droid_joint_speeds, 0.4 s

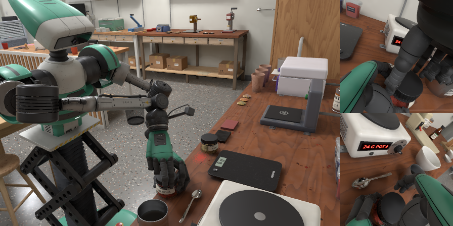R joints 110 22 -110 90 70 -95 123, 563 -112 67, 0 1 -100, 55 -84 0, 76, tips 14 1 124, 24 91 125, 6 93 125, -10 41 63, -22 40 57. L joints 65 29 -80 98 13 -36 124, 559 -106 23, 14 -83 -54, -99 -17 0, 59, tips 15 -10 125, 23 -84 125, 5 -83 126, -10 -42 56, -22 -42 51. Torso joints 234. Camera 907 -681 564, -45 80 -40, 88 48 -5

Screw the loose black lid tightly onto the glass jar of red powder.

[0.02, 0.33, -0.03, 0.38, -0.33, 0.52, -0.71, 0.49, 0.001, 0.039, 0.001, 0.000, -0.035, 0.000, 0.000, -0.030, 0.000, 0.000, 0.000, 0.007, 0.002, -0.003, 0.007, 0.00, 0.00, 0.00, 0.00, 0.00, 0.00, 0.00, 0.55, 0.000, 0.000, 0.000, 0.000, 0.000, 0.000, 0.000, 0.000, 0.000, 0.000, 0.000, 0.000, 0.000, 0.000, 0.000, 0.000]
